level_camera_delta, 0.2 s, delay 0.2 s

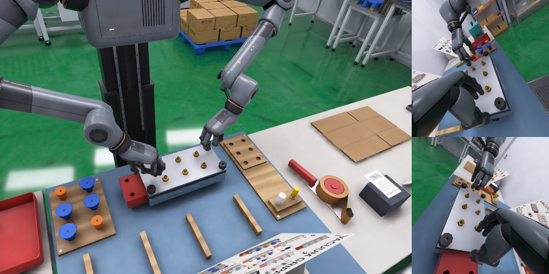R -124 690 569, 0 100 0, 99 0 10, 42, tips 16 17 123, 26 76 125, 6 76 124, -13 40 67. L 87 689 716, 0 100 1, 73 -1 68, 41, tips 17 -18 123, 26 -76 125, 6 -75 125, -13 -40 66. Base. Camera 821, 6 68 73, 100 -9 0

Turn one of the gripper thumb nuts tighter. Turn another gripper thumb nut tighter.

R506501483500434501501t500500500i500500500m500500500r500500500 L487502518498434500499t500500500i500500500m500500500r500500500 B500500500
